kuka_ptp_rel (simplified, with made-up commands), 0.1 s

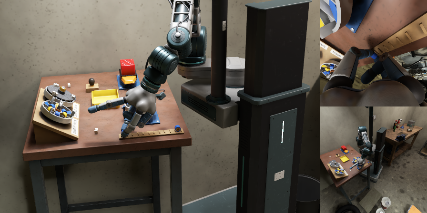R joints -59 -82 30 104 35 33 -38, -74 536 26, 20 46 -87, -91 41 0, 10, tips 0 -15 158, -23 0 99, 0 14 158, -126 0 136. Torso joints 544. Base. Camera -1363 1110 714, 81 -44 -40, -49 -87 -3

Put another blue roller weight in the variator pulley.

PTP_REL {A1 -0.01, A2 0.03, A3 -0.03, A4 -0.03, A5 0.02, A6 0.05, A7 -0.05}
GRIP(0.0)
